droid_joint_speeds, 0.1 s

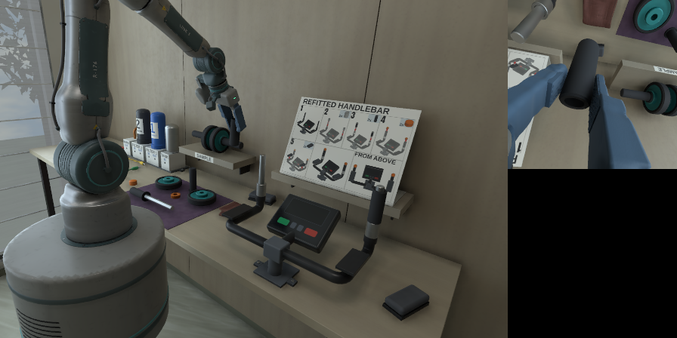R joints 20 1 121 1 29 7, 509 -173 370, 46 -16 -87, 45 89 7, 34. Torso joints 283. Base. Camera -511 -549 579, 91 26 -32, 29 -96 4

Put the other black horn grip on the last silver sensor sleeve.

[0.46, 0.09, -0.16, 0.07, 0.05, -0.35, 0.65, 0.000, 0.000, 0.000, 0.00]
